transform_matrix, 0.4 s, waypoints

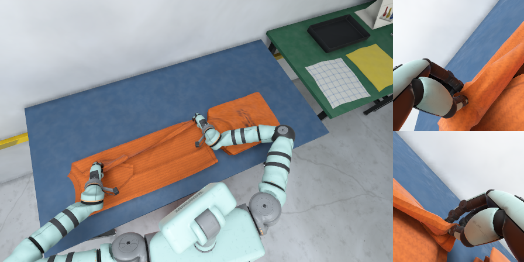R 609 -141 839, 48 7 -87, 86 12 49, 0, tips 14 40 102, 25 45 104, 4 48 104. L 463 349 869, 33 5 -94, -94 -3 -34, 0, tips 12 -39 101, 18 -49 105, 4 -48 103. Base. Camera 148 52 1821, 37 -17 -91, -28 -96 6
right matrix: -0.137 0.864 0.485 0.609 0.991 0.118 0.069 -0.141 0.002 0.490 -0.872 0.839; gripper: 0.000; thumb: 0.014 0.040 0.102; index: 0.025 0.045 0.104; middle: 0.004 0.048 0.104
left matrix: 0.045 -0.941 0.335 0.463 -0.998 -0.031 0.047 0.349 -0.033 -0.336 -0.941 0.869; gripper: 0.000; thumb: 0.012 -0.039 0.101; index: 0.018 -0.049 0.105; middle: 0.004 -0.048 0.103
base: 0.000 0.000 0.000

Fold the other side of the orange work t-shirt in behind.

right matrix: -0.137 0.854 0.501 0.606 0.991 0.116 0.073 -0.142 0.004 0.507 -0.862 0.832; thumb: 0.016 0.060 0.090; index: 0.017 0.032 0.097; middle: 0.004 0.040 0.100
left matrix: 0.045 -0.934 0.354 0.449 -0.998 -0.028 0.052 0.347 -0.038 -0.356 -0.934 0.843; thumb: 0.016 -0.058 0.091; index: 0.017 -0.032 0.097; middle: 0.004 -0.043 0.101
